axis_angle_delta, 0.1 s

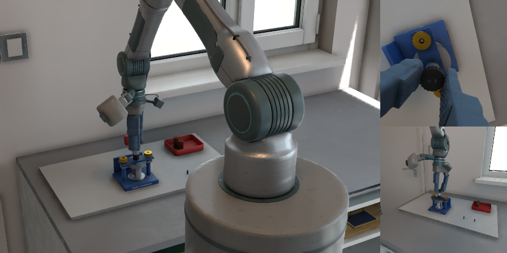R 598 47 141, -8 4 -100, -82 57 9, 26. Base. Camera -915 680 977, 80 -43 -43, -47 -88 1

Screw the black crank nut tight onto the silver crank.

position: 0.5 0.5 0.0; rotation: 0.01 -0.02 -1.00 30.0; gripper: 1.7
base: 0.0 0.0 0.0
